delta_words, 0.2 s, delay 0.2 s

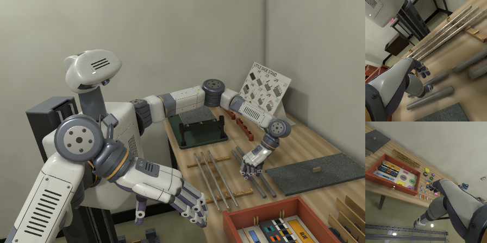R -68 388 427, 6 100 1, 100 -6 -2, 96, tips 15 -12 123, 21 106 124, 4 106 125, -13 107 122, -28 104 102. L 201 736 1001, 0 100 1, 98 0 21, 26, tips 15 -26 124, 24 -67 125, 6 -67 125, -10 -40 66, -22 -39 60. Base. Camera 1572, -5 42 90, 99 11 0

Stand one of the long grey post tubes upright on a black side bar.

R right 0 L right 1 down 23 tipaway 0 open 1t500501500i500500500r500500500l500500500 B500500500
